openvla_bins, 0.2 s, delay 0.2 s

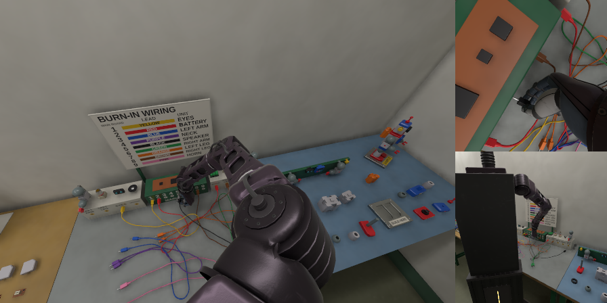R -226 235 804, -73 53 44, 68 50 53, 6, tips 14 30 105, 21 48 106, 5 49 105, -9 36 47, -18 35 42. Base. Head -60 46. Camera 794, 0 -69 -72

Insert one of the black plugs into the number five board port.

127 126 130 128 128 128 0 128 128 128 128 128 128 128 128 128 128 128 128 128 128 128 128 128 128 128 128
